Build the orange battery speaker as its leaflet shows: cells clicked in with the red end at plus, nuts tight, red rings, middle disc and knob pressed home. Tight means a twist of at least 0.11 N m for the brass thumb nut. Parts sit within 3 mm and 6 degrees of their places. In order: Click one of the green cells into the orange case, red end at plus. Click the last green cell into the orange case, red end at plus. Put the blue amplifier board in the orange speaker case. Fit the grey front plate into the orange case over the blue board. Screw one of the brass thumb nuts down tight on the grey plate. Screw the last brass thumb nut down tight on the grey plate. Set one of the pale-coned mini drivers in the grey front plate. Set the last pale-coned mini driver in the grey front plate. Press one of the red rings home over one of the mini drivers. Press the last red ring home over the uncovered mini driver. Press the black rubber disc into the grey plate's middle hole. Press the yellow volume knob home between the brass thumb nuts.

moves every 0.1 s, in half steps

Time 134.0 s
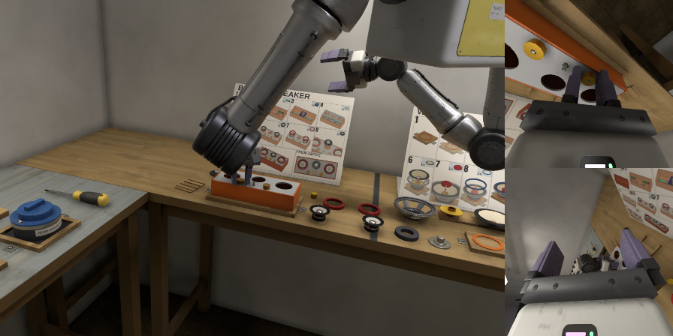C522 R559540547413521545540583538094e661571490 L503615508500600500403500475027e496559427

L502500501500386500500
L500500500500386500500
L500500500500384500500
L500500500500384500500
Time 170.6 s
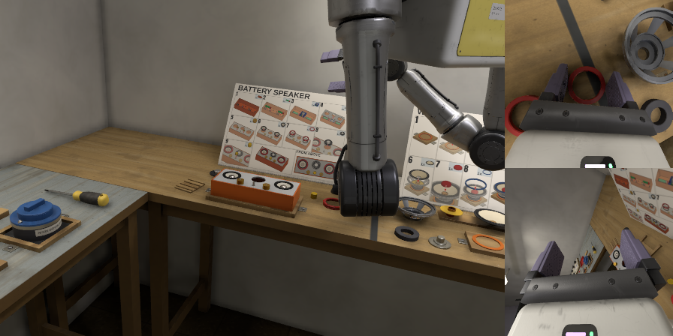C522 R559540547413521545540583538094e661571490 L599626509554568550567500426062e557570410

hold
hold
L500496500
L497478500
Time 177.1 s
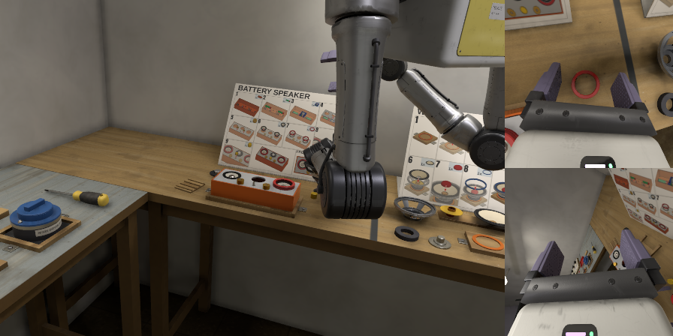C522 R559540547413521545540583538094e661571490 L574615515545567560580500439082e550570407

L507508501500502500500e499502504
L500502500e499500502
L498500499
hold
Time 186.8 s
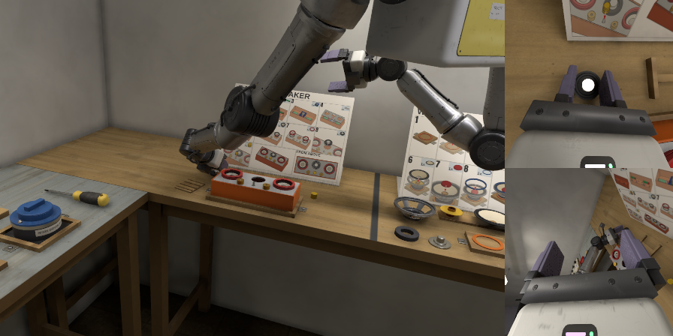C522 R559540547413521545540583538094e661571490 L484625558536564568588500453038e506554467

hold
L500500500500500500474
hold
hold
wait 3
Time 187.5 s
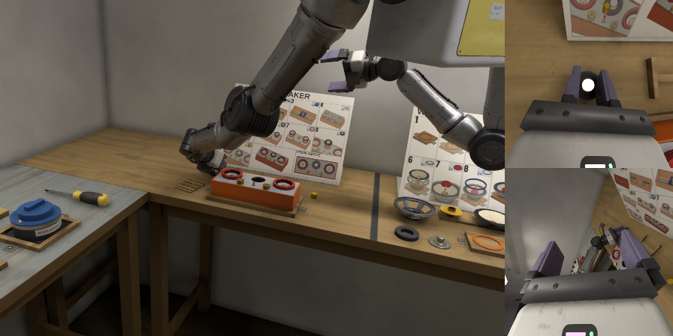C522 R559540547413521545540583538094e661571490 L484625558536564568588500453022e506554467

hold
hold
L500490500
L500470500500500500492
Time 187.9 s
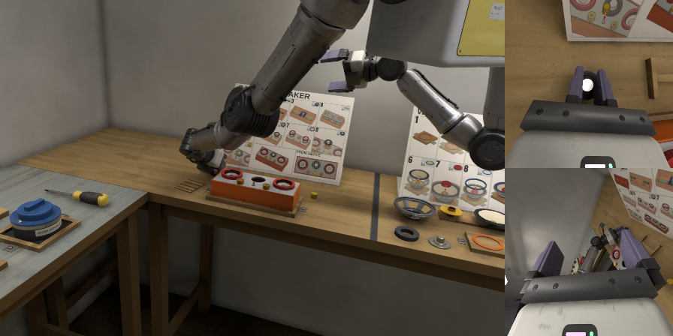C522 R559540547413521545540583538094e661571490 L484624558536564568588500453020e506554467

L509452489500496500500
L522444474500492500500
L537446453500488500500
L552450439503486500500
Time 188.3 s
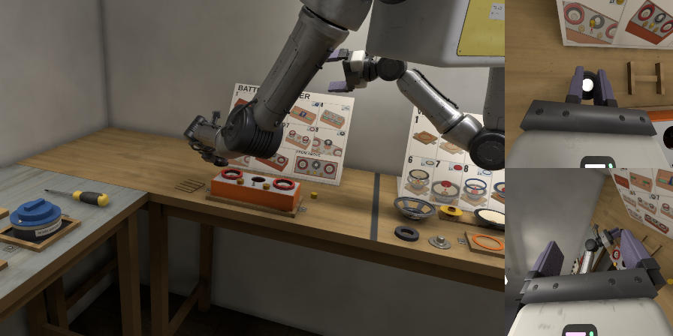C522 R559540547413521545540583538094e661571490 L489613553532564570591500458020e508562450

L561454428503482500500
L566456422501480498500
L569458419501478498500
L566462419501478498500
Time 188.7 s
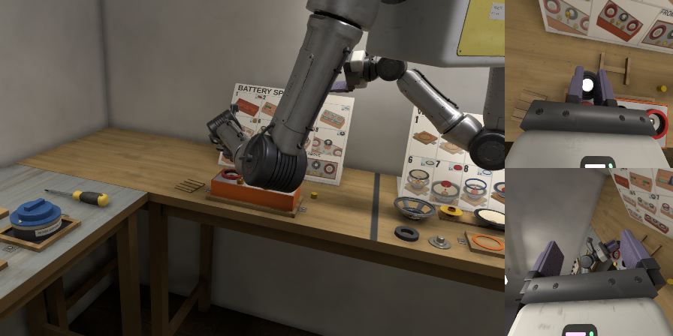C522 R559540547413521544540583538094e661571490 L502603537521564574596500472020e519569425

L566474422500480500500
L561496428500482500500e577504421
L547518445500484500500e562498440
L524534468e536498470
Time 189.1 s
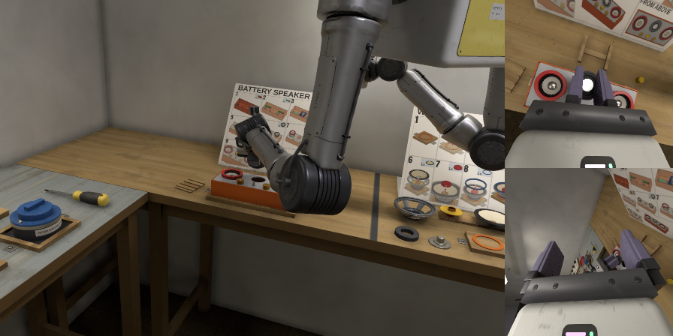C522 R559541547413521545540583538094e661571490 L514601523512564576599500484020e535570409

L509532489
L501518498
hold
hold
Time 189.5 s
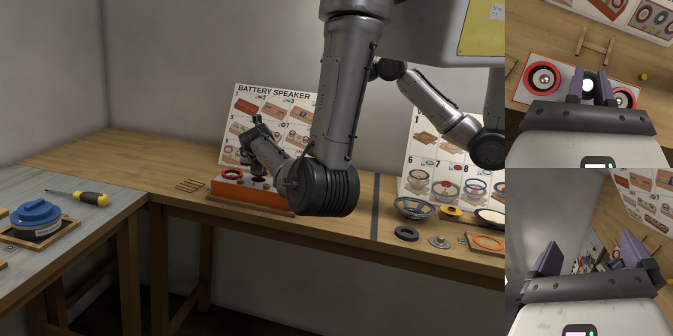C522 R559540547413521545540583538094e661571490 L516606520510564577599500486020e537570408

hold
hold
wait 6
L500512500
L498522499500498500500
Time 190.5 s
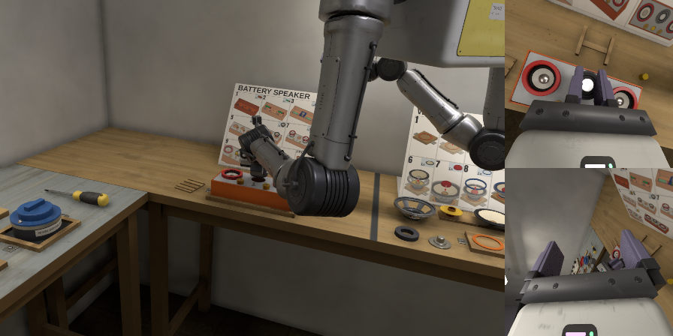C522 R559540547413521545540583538094e661571490 L516607520510564576599500486020e537570408

L498524499
L500518500
L501516498
L503516497
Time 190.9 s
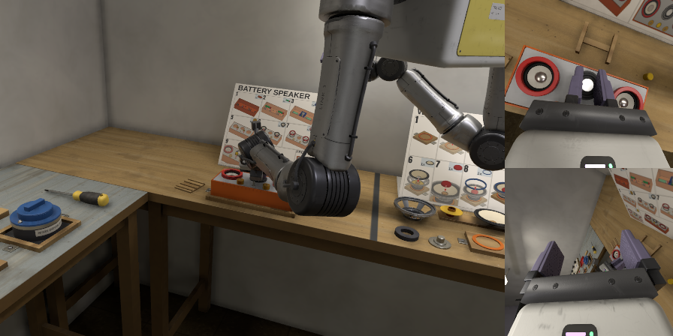C522 R559540547413521545540583538094e661571490 L516610520510563577599500487020e538570408

L504520495
L505524494
L505524494
hold
hold
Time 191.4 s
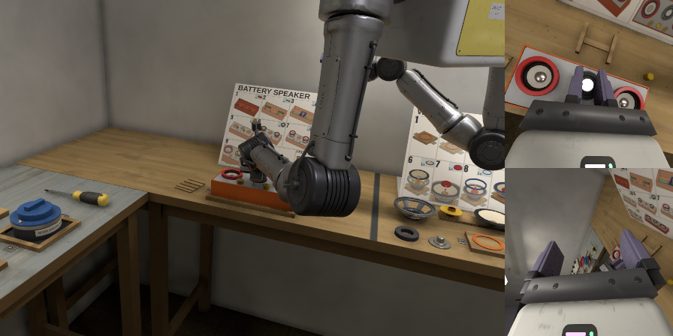C522 R559540547413521545540583538094e661571490 L516611520510562578599501487020e538570407

L503514497496502499510
L501504498
L501502498
hold
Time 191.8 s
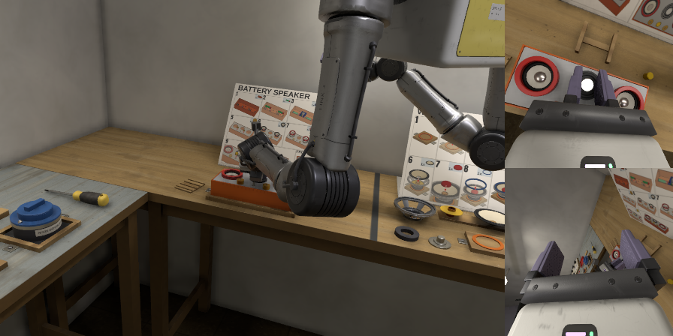C522 R559541547413521545540583538094e661571490 L516611520510563577599500486023e537570408

hold
hold
hold
hold
L504484511500496500506
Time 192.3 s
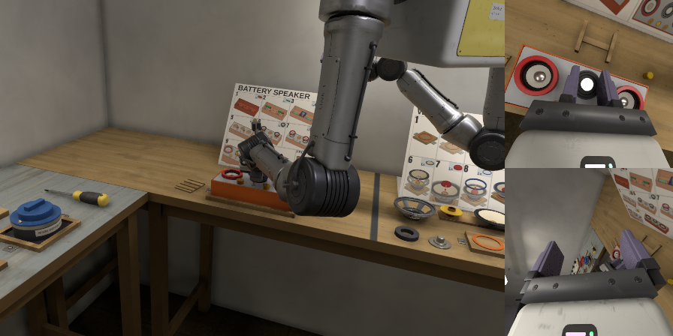C522 R559540547413521545540583538094e661571490 L516611520510564577599500487030e537570408

L508472528500492500500
L517482557500484500500
L522504579497478500500e562510582
L523514575497480500500e555506578
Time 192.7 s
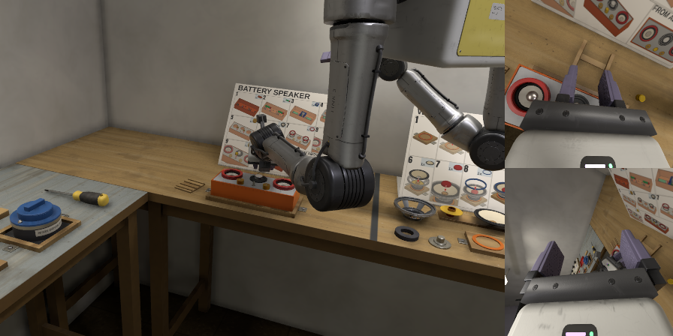C522 R559540547413521545540583538094e661571490 L520608533501564577600500499036e547572419

L517512554500486500500e545500559
L508508525500492500500e527498533
L504504508
hold
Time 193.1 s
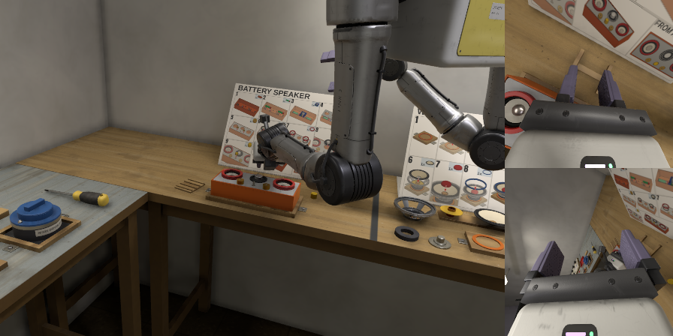C522 R559540547413521545540583538094e661571490 L522610538497564577600500504036e553572427

hold
B499500500
B493495500
B483485500
B472475500
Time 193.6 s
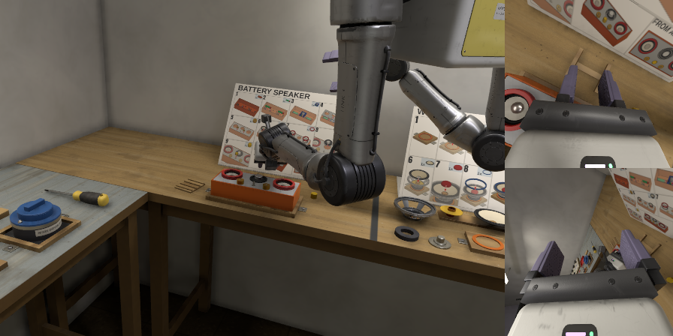C522 R562540546413521545540583538094e665571489 L524609537497564577600500504036e557572426

B463467499
B458463499
B458464500
B462467500
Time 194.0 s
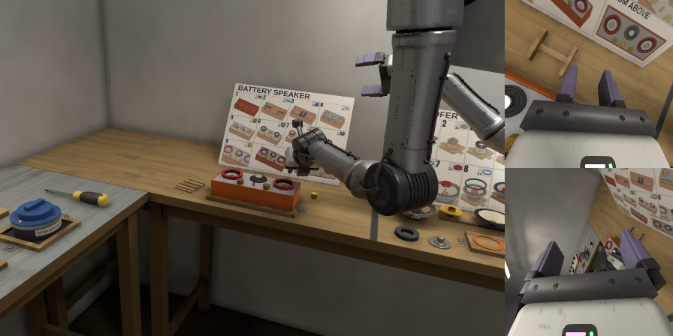C522 R585541539413521545540583538094e686571482 L548610530497564577600500504036e579572419

B470473500
B481483500
B492493500
hold
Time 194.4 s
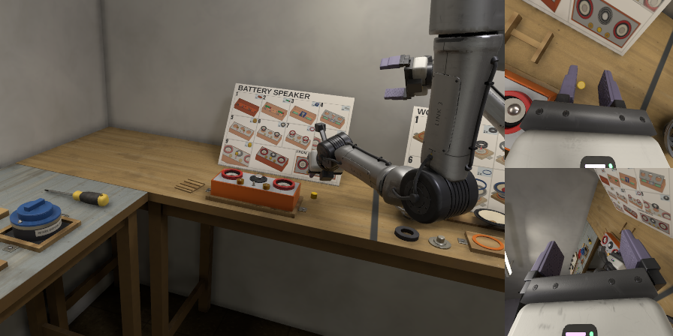C522 R598541535413521545540583538094e699571478 L560610526497564577600500504036e591572415

hold
hold
hold
hold
